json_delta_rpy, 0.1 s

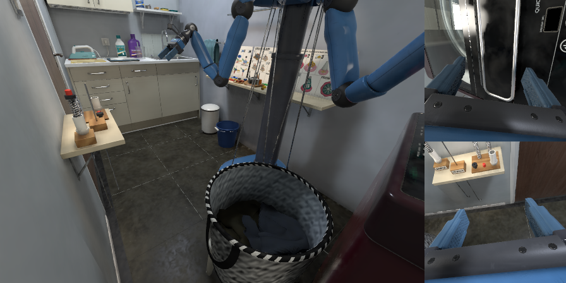R 355 -532 1053, 77 -22 -60, -28 -96 0, 94. L 399 629 1014, 24 52 -82, -34 -74 -57, 94. Base. Camera 1064 353 1135, -70 -52 -49, -61 79 2

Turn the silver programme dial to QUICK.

{"left": {"position": {"x": 3.9, "y": -6.1, "z": 10.3}, "rotation": {"roll": 0.9, "pitch": -0.1, "yaw": -1.4}}}
